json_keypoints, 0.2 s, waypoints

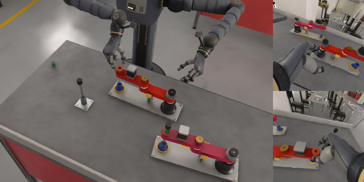R 607 88 188, 15 40 -90, 94 -33 1, 28, tips 15 17 124, 15 77 126, 7 43 74, -10 40 66, -22 39 60. L 502 385 141, 38 -66 -64, -87 -50 0, 56, tips 15 -11 124, 24 -82 126, 6 -82 125, -10 -40 66, -22 -40 59. Base. Camera 1445 437 1077, -62 -18 -77, -34 94 5
{"right": {"points": [588.8, 40.7, 296.2, 584.1, 96.5, 187.4, 629.7, 80.5, 187.9], "thumb": [15.4, 16.6, 124.4], "index": [15.3, 76.7, 125.8], "middle": [6.6, 43.2, 74.0], "ring": [-10.1, 40.0, 65.6], "little": [-21.5, 38.7, 59.6]}, "left": {"points": [455.7, 464.4, 218.5, 468.5, 365.6, 141.4, 534.6, 403.8, 141.3], "thumb": [15.3, -11.0, 124.3], "index": [23.6, -82.1, 125.5], "middle": [5.9, -82.4, 125.5], "ring": [-10.1, -39.9, 66.1], "little": [-21.8, -39.5, 59.1]}, "base": [0.0, 0.0, 0.000]}

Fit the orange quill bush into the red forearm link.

{"right": {"points": [591.8, 49.1, 299.9, 587.2, 96.5, 187.8, 627.2, 82.5, 188.2], "thumb": [15.4, 20.6, 124.4], "index": [15.3, 70.7, 125.8], "middle": [6.6, 43.2, 74.1], "ring": [-10.2, 39.9, 65.1], "little": [-21.3, 38.8, 59.7]}, "left": {"points": [455.9, 464.4, 218.5, 468.9, 365.7, 141.4, 534.6, 403.7, 141.3], "thumb": [15.5, -11.0, 124.4], "index": [23.6, -81.6, 125.5], "middle": [5.8, -82.3, 125.5], "ring": [-10.2, -40.2, 65.5], "little": [-21.8, -39.7, 59.1]}}
